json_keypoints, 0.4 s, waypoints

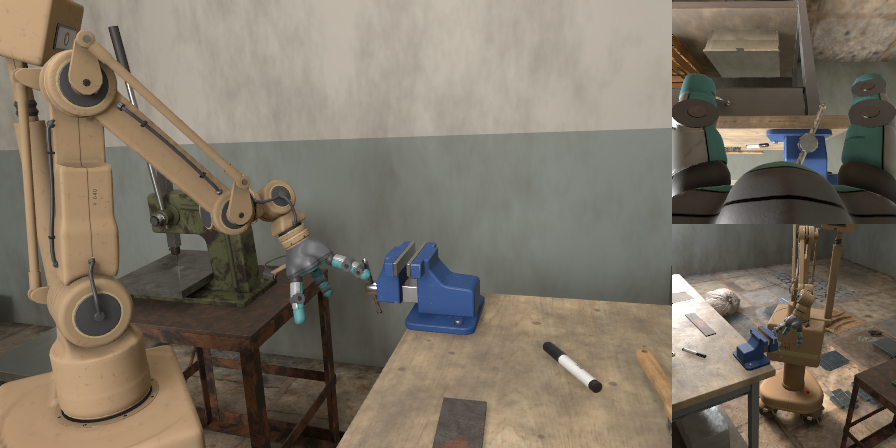R 465 4 941, 34 -33 -88, 92 30 24, 133, tips 0 -80 120, 70 40 120, -81 47 110. Camera 76 -1002 1361, 37 89 -25, 91 -40 -7
{"arm": {"points": [424.3, 43.7, 1046.6, 394.4, -19.0, 922.5, 535.4, 26.6, 959.4], "thumb": [0.0, -80.4, 119.6], "index": [69.6, 40.2, 119.6], "middle": [-80.7, 46.6, 110.2]}}

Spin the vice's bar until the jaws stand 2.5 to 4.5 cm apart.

{"arm": {"points": [433.4, 53.1, 1050.3, 403.7, -10.1, 926.4, 544.6, 36.0, 963.2], "thumb": [0.0, -80.3, 119.6], "index": [69.5, 40.1, 119.6], "middle": [-86.6, 50.1, 105.5]}}
